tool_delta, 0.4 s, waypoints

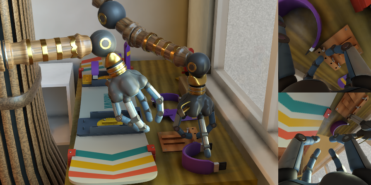R 20 556 1110, 46 88 -8, 87 -47 -14, 51, tips 0 -35 179, 35 0 179, 0 35 179, -35 0 179. L 196 701 1266, 0 100 0, -98 0 -18, 15, tips 0 17 163, 146 0 158, 0 -17 163, -146 0 157. Base. Camera 743, 0 38 92, 100 1 0

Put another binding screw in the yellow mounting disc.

R500500500500500500499t500500500i500500500m500500500r500500500 L507500513501500499499t500500500i500500500m500500500r501500501 B500500500
